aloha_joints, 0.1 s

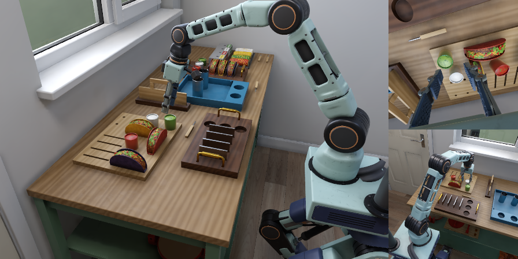R joints 16 33 0 81 4 54 -17, 627 -156 139, 22 0 -98, 2 100 0, 55. Torso joints 221. Base. Camera 256 840 707, 22 -81 -54, -96 -27 2
[0.287, 0.569, 0.007, 1.411, 0.067, 0.949, -0.291, 0.40, 0.221, 0.000, 0.000, 0.000]

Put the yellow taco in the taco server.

[0.213, 0.698, 0.002, 1.189, 0.045, 1.072, -0.205, 0.40, 0.220, 0.000, 0.000, 0.000]
